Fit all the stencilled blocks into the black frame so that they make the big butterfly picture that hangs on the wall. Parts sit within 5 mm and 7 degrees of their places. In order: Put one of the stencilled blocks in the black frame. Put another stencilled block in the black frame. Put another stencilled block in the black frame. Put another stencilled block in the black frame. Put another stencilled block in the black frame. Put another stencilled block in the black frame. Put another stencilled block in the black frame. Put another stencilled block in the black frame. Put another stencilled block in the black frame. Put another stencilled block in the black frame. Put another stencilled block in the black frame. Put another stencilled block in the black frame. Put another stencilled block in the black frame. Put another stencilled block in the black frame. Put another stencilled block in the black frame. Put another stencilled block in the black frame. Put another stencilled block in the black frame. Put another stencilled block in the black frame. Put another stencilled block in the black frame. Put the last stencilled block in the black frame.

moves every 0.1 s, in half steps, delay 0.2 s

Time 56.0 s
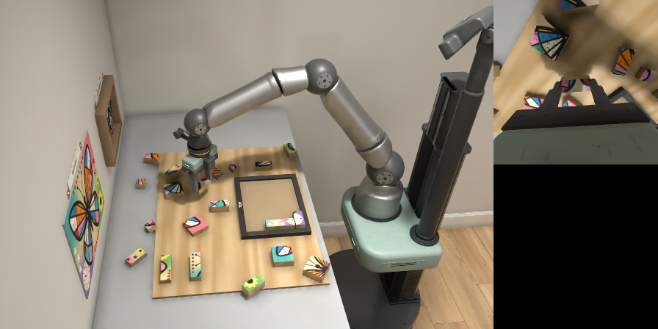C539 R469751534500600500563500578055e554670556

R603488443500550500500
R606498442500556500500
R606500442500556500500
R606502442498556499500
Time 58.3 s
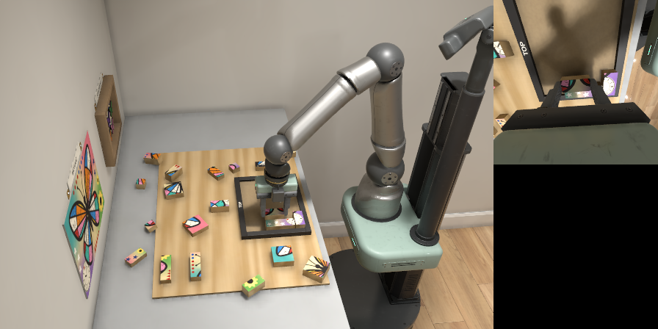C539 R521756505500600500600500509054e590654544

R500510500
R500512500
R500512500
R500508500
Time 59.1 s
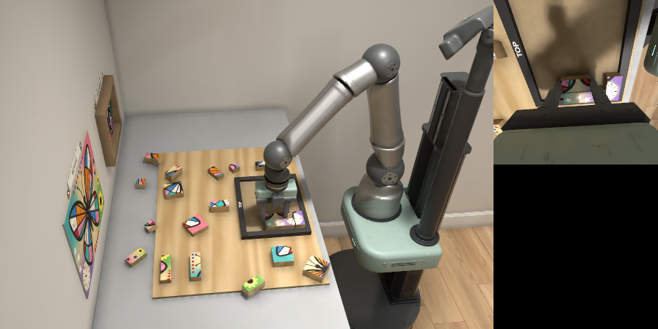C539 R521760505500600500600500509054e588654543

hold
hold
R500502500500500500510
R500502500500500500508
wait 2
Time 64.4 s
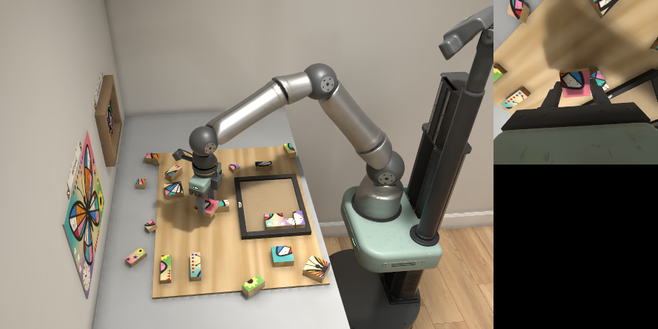C539 R474751512499600500529500596054e552671553

R532498531500432500500
R530500530500434500500
R528502529501434498500
R528500529503434499500e523490531
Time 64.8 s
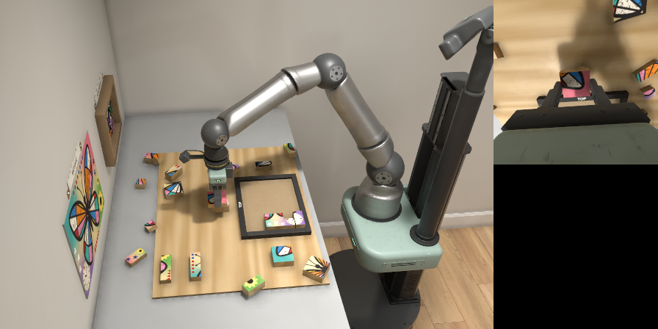C539 R481751519499600500478500598054e559667559

R530498530500432500500
R529500532500432500500
R530502530500434500500
R533500532500434500500
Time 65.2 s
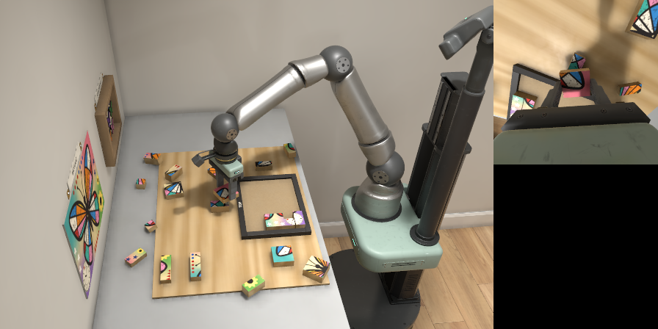C539 R487751525499600500433500574054e564665565

R536500535501434498500
R539502539501434498500e536492531
R543508545500432500500
R544512548500436500500
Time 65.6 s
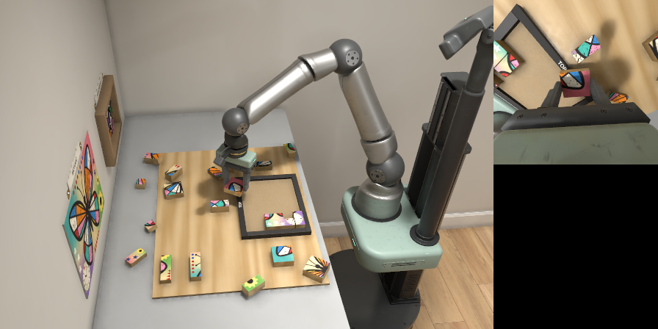C539 R495751533500600500405500532054e572663571

R537518538500450500500
R527522526500466500500
R515520516501482498500
R505514504
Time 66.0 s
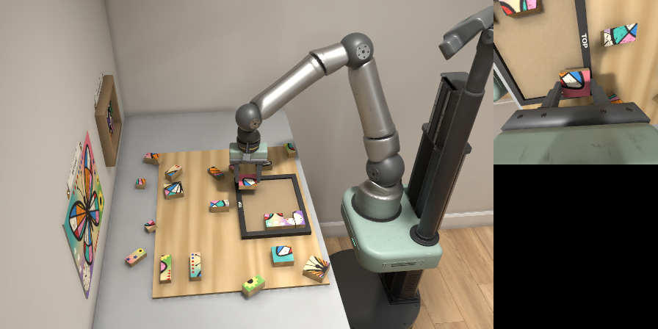C539 R503754541499600500400499497054e579661575

R502508501500500500500
hold
hold
hold
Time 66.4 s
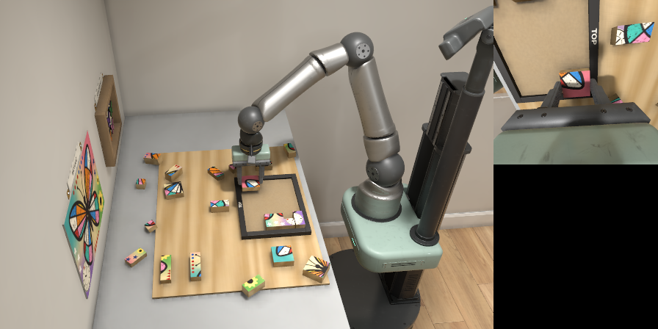C539 R504757542500600500400500492054e579661576

hold
R497500501
R496504505
R497508505
R499510502
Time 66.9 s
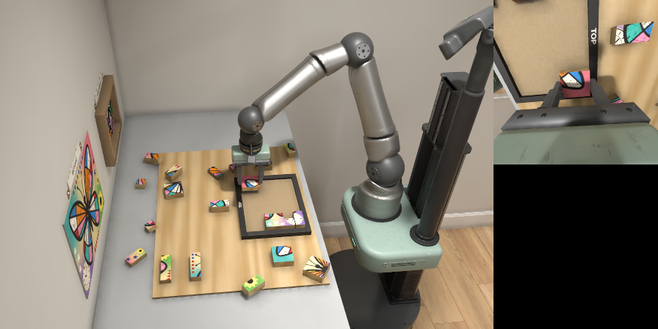C539 R504757542500600500400500492054e579662577

R500510500
R500510500
R499508502
R496504503
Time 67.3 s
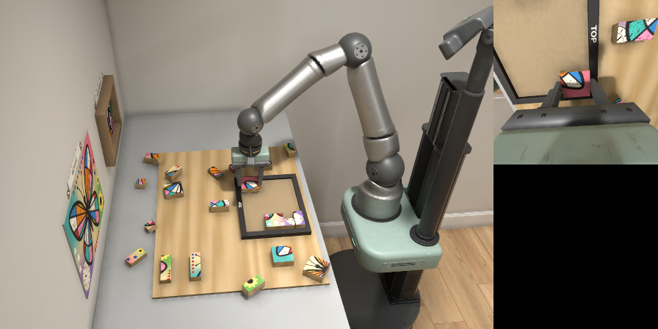C539 R504760543500600500400500492054e578662577

R497502501
R500502500
hold
hold
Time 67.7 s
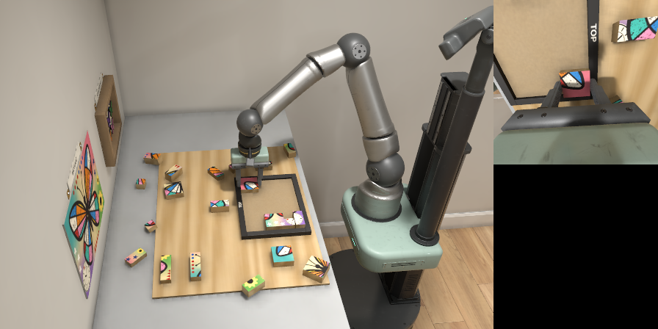C539 R503760543500600500400500492054e577663578

R500500500500500500510
R500500500500500500508
hold
hold
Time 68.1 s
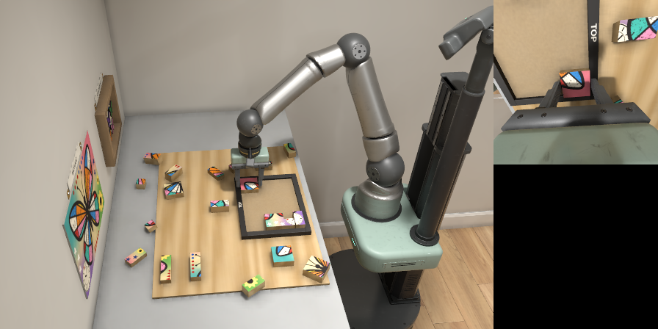C539 R503760543500600500400500492063e577663578

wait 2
R500490500
R502476496500500500506
R505462480500510500500
R511456459500524500500
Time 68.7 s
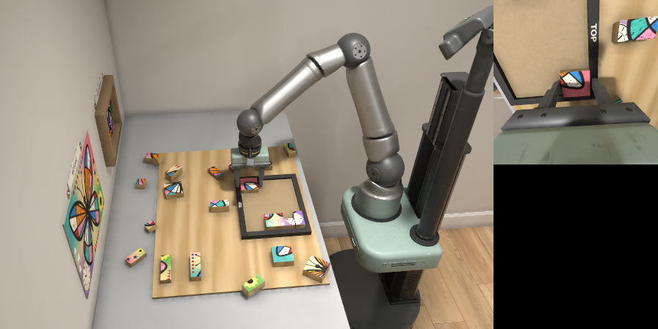C539 R503759543500600500400500492062e579662577

R522464426500540500500e520480450
R528478405500552500500e512482443
R530490401500558500500e505486444
R527496407500562500500e499492451
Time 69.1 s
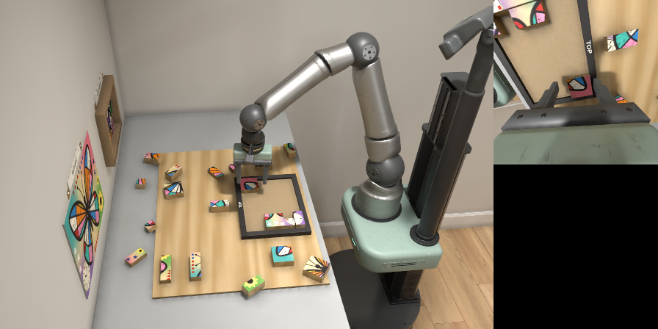C539 R507751531499600500401499515068e582658567

R526500415500566500500e496496458
R524500418500566500500
R524500418498566499500
R524500418498566499500
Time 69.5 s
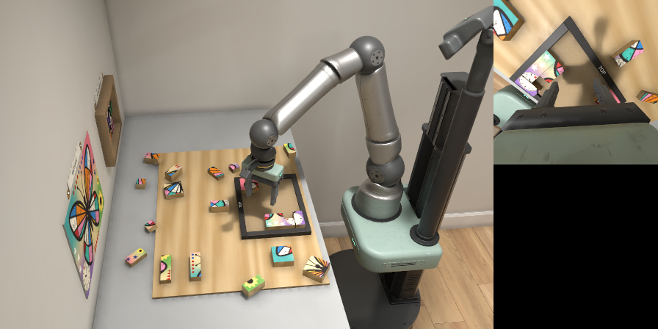C539 R513750511499600501419499559068e582656557

R527500413500564500500
R528502405500564500500
R529506399497560501500
R530512401497552501500
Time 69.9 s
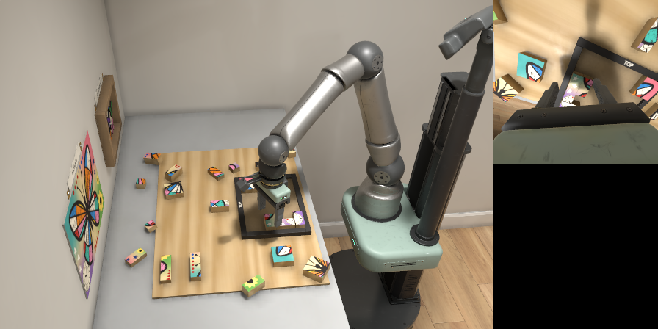C539 R518750492500600501457499590068e578657549

R524518423500536500500
R513524451500522500500
R505520476e478512491
R502512492
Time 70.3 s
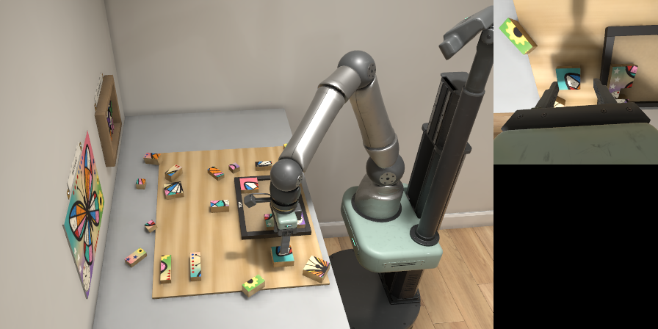C539 R524753473500600501489499599068e571660541

R500506500
hold
R500500500500502500500
hold
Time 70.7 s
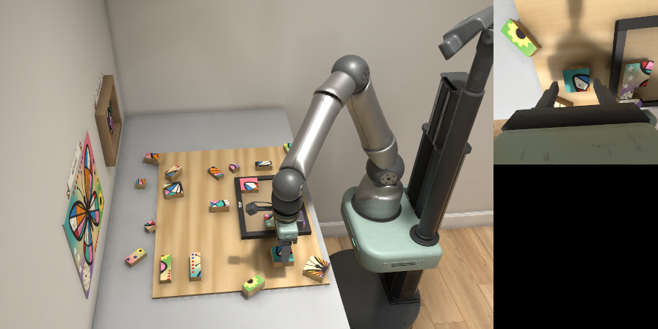C539 R524756471499600500491500600068e569661541

hold
hold
R501510503500498500500
R503522504
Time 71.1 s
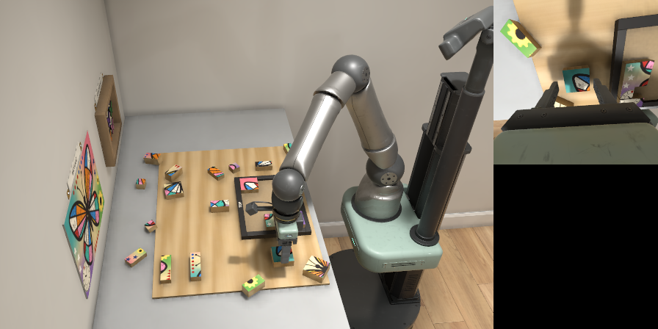C539 R524756471499600500492500600068e569661541

R501526503
R500524500
R500518500
R500510500
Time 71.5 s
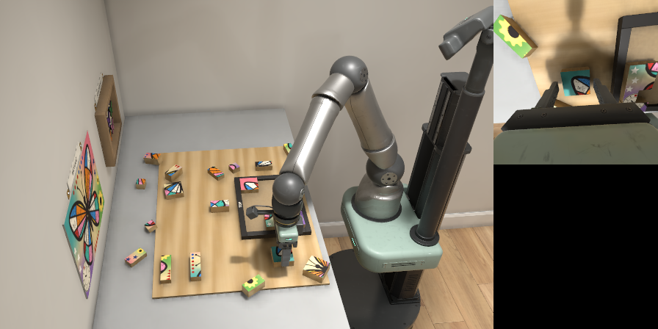C539 R525761472499600500491500600068e567662541

hold
hold
R500498500500500500480
hold
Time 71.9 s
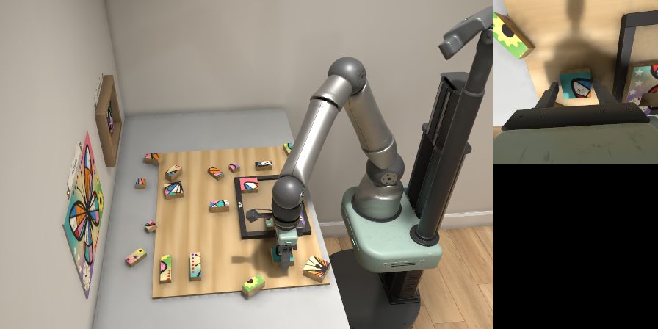C539 R525762472499600500491500600068e567662541

R500500500
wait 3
R500492500
R499482502
R495458511
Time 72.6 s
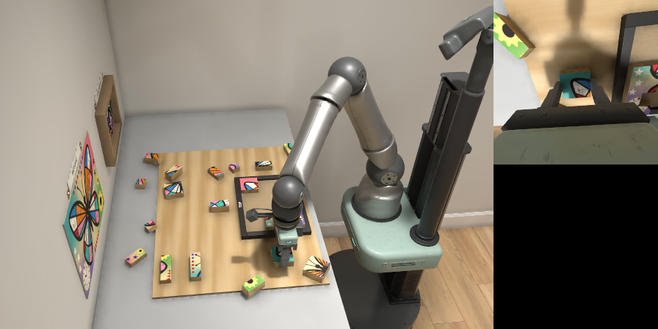C539 R525762472499600500491500600054e567662541

R485438526
R467440555
R449458582
R441482598e513494537
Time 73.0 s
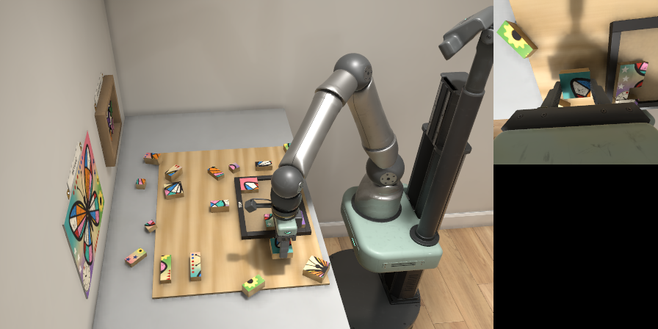C539 R522751476499600500491500600054e574659544

R442502596
R454518578
R469524550
R484522523
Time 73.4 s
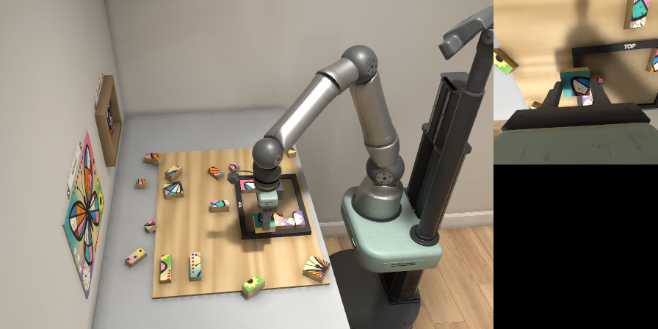C539 R510749496500600500492500600054e575659551

R494514508
R499506502
hold
hold
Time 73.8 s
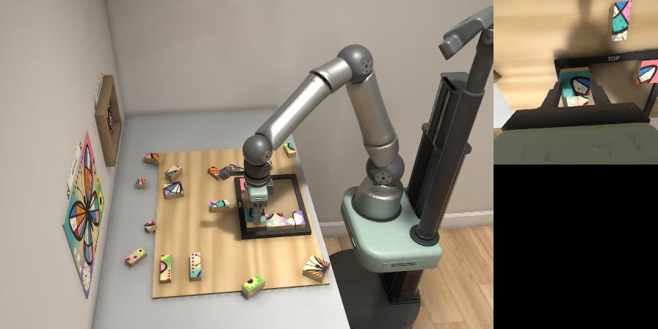C539 R507753501500600500491500600054e573659552

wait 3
R500502500
R498504499
R498508499
R500510500
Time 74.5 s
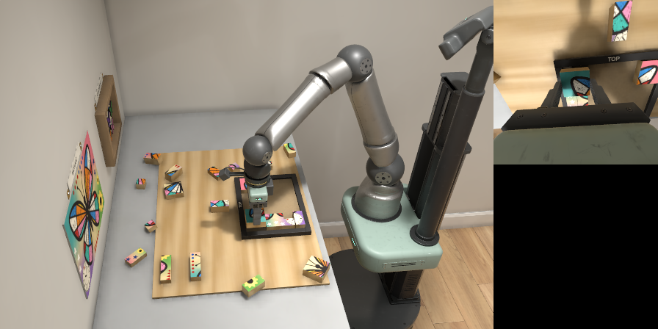C539 R507753501499600500491500600054e573659552

R502512501
R504512502
R503510499
R503510499
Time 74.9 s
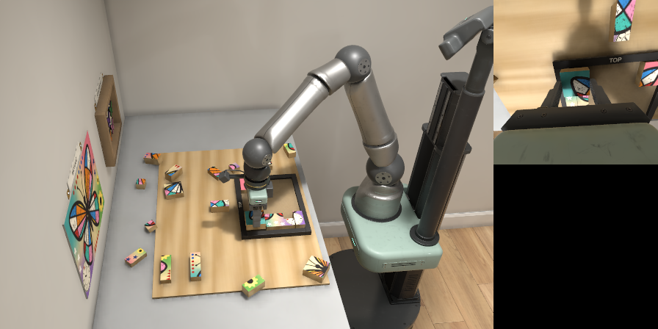C539 R507756501499600500491500600054e572660552

R500512500
R500508500
R499506497
hold
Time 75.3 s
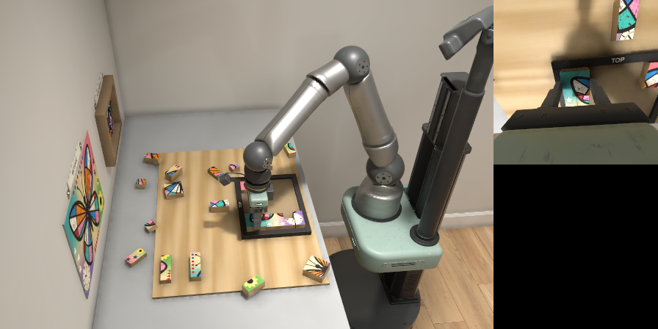C539 R507758501499600500491500600054e571660552

R498502499
hold
hold
R500500500
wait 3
R500500500500500500510
R500500500500500500508
hold
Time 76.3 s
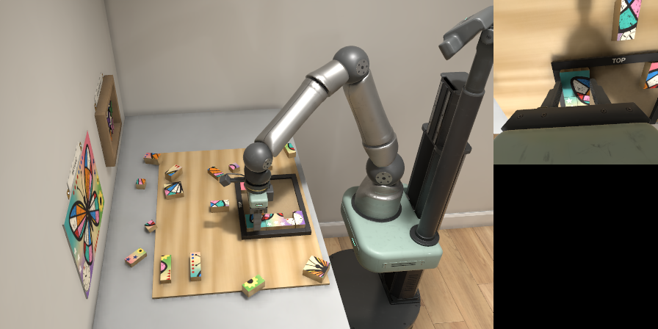C539 R507758501499600500491500600062e571660552

hold
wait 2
R498492499
R498484504500502500478
R494472526500510500500
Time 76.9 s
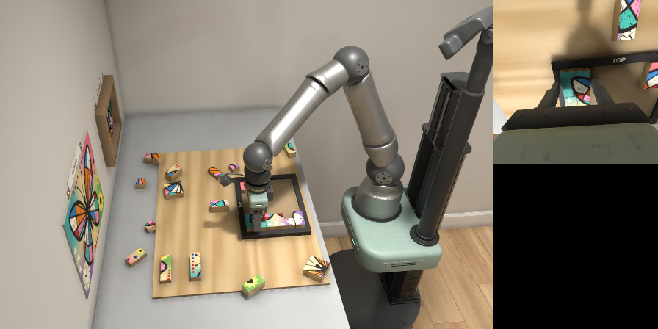C539 R507758501499600500491500600062e571660552

R486464556500522500500
R479474590500538500500
R475488610500550500500
R473496616500562500500
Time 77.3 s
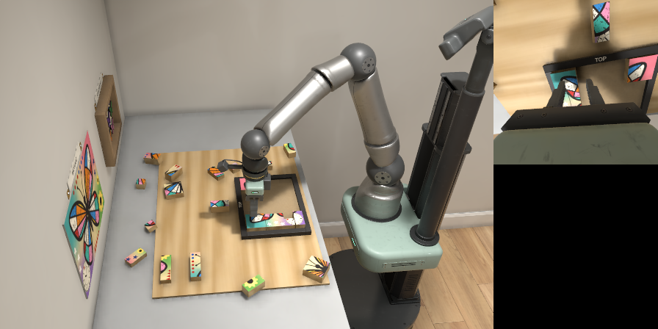C539 R504751512499600500508500600040e577658554

R472498613500568500500
R471500615500568500500
R474500614500568500500
R473504616500562500500e489508532
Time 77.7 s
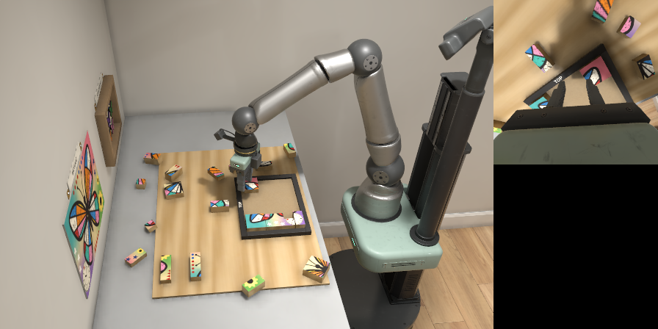C539 R498751538499600500555500584040e580657557

R474508614500552500500
R479518594500538500500
R484524561502522501500
R491522533502510501500
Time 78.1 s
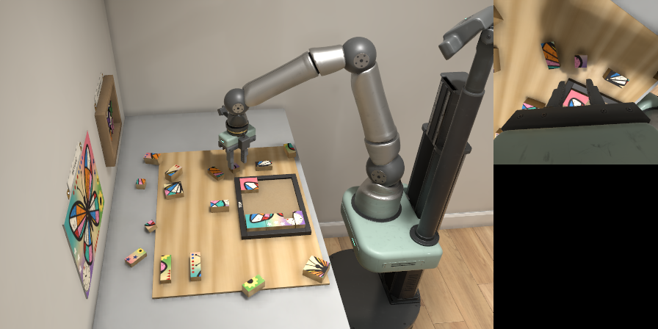C539 R493753562500600500583500555040e577659564

R497514512
hold
hold
R500500500
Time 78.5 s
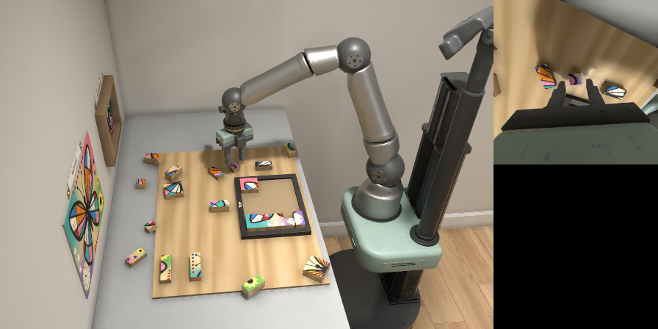C539 R492756566500600500586500552040e575660566

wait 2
R500512500500496500500
R499522502500494500500
R499526502
R500524500
